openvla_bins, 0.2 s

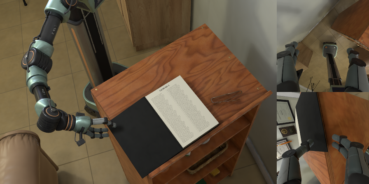R -115 143 1213, 84 20 51, -54 51 68, 49, tips 0 -34 146, 12 32 147, -12 32 147. L 408 -570 1390, 10 55 83, -49 75 -44, 126, tips 0 75 145, 12 -74 147, -12 -74 147. Camera 2176, -11 -56 -82

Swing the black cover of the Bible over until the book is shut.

137 124 130 128 128 128 100 128 128 128 128 128 128 128 128 128 128 128 128 128 128 128 255 128 128 128 128 128 128 128 128 128
